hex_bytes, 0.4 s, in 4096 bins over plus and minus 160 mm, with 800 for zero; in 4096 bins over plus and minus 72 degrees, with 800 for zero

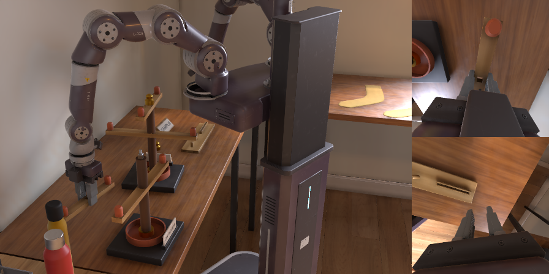R 24 753 1923, 0 100 1, -23 -1 97, 30. L -346 765 1194, -1 100 0, -89 -1 46, 28. Base. Camera 856, 0 43 90, 100 1 0

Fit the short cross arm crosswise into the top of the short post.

7FB7FF7FF800800800AF17FF7D124D8097FCAC2FFF800800800
